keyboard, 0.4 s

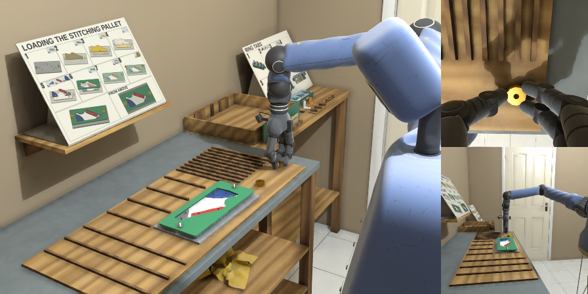R 170 792 1725, 0 100 0, 59 0 81, 18, tips 0 -21 176, 15 20 177, -15 18 178. Base. Camera 826, -1 39 92, 100 3 0

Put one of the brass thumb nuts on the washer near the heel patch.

> a15 r41 s20 q6 x15 thumb 0 -4 2 index 0 2 0 middle 0 3 2
